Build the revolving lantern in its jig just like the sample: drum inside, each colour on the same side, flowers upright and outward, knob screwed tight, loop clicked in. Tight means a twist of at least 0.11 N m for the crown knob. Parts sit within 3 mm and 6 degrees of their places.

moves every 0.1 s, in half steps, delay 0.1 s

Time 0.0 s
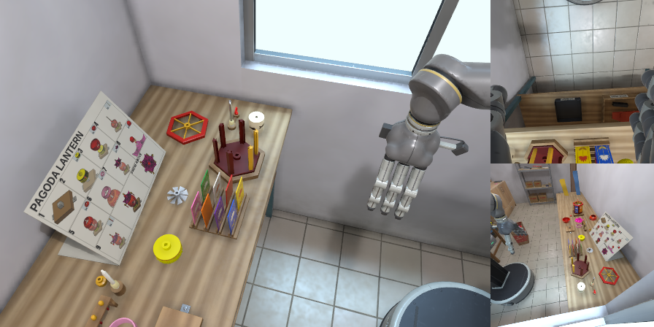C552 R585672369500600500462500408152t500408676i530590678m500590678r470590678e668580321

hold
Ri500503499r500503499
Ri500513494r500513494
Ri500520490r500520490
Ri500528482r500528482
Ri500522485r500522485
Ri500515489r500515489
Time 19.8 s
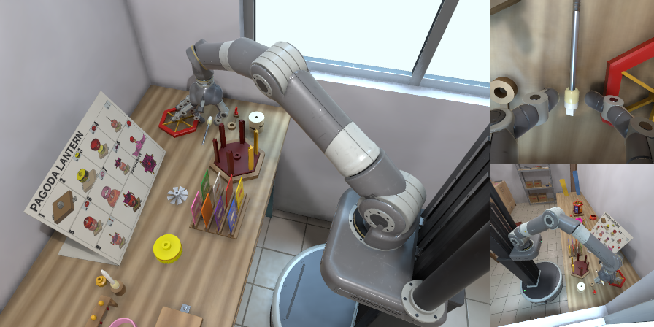C552 R463734480497600501402497517025t500474675i530623658m500522677r470623658e517624407

Rt500507498
R499500498t500498501i500505496m500505502r500505496
Rt500496502
Rt500497501m500504502
R500500500t500504499i500500499m500493498r500500499
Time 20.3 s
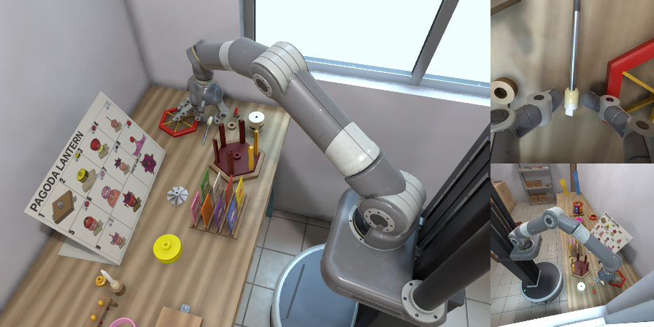C552 R462734480497600501402497517022t500476675i530624658m500522677r470624658e517623407

Rt500509497i500494505m500485495r500494505
Rt500510497i500490508m500485495r500490508
Rt500509497i500492506m500488496r500492506
Ri500494504r500494504
Ri500498502r500498502
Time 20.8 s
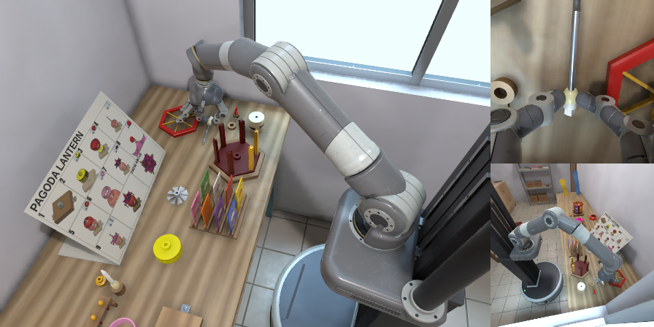C552 R462735480497600501402497517010t500480674i530608670m500514676r470608670e517624407

Rt500508498m500488496
Ri500502499r500502499
R500494500
R500488500t500509497i500498501m500487495r500498501
R500484500i500499501r500499501
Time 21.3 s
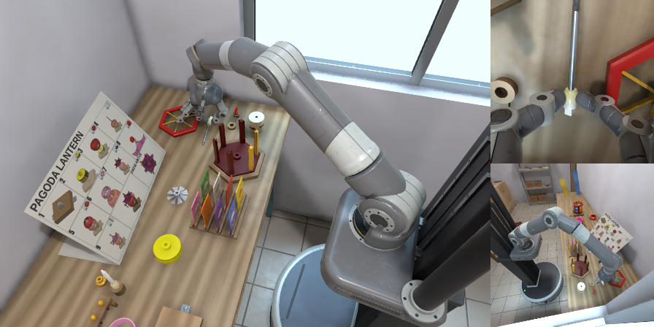C552 R462733480497600500402497517010t500480675i530607671m500514676r470607671e517623407

R502482499
R500482500
R500486500
R500492500
hold
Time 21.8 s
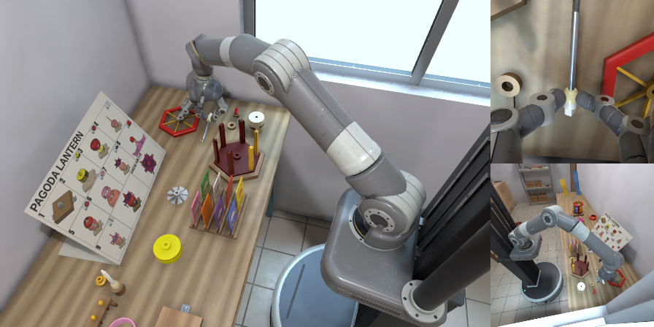C552 R463730480497600501402497517010t500480675i530606672m500514676r470606672e518621406

hold
R498500501
R490500501500502500500
R479498501500504500500
R462498501500508500500
R448496504500512500500
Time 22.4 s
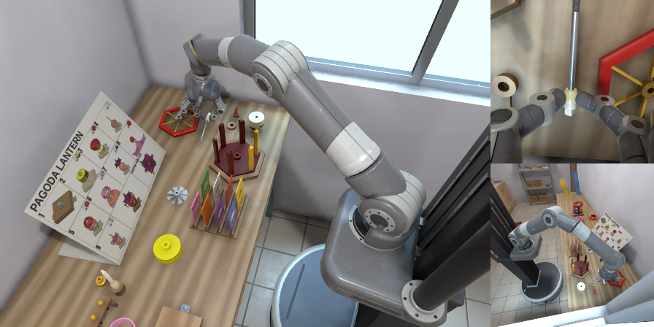C552 R459729481497600501402497520010t500480675i530606672m500514676r470606672e516625407

R444498503500512500500
R446498502500510500500
R456500501500508500500
R469506502501506502500
R485510501
